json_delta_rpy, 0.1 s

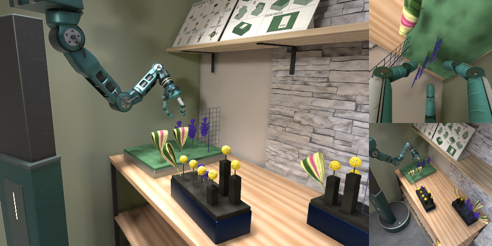R 549 -215 263, 30 -16 -94, 42 91 -3, 58, tips 0 -38 152, 32 19 152, -32 18 152. Base. Camera -569 -897 489, 85 49 -21, 50 -87 1

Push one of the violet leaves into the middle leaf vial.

{"arm": {"position": {"x": 0.0, "y": 0.0, "z": -3.6}, "grip": 0.34, "thumb": {"thumb_x": 0.0, "thumb_y": 5.0, "thumb_z": 0.0}, "index": {"index_x": -5.3, "index_y": -3.1, "index_z": -0.1}, "middle": {"middle_x": 3.8, "middle_y": -1.5, "middle_z": -0.3}}}
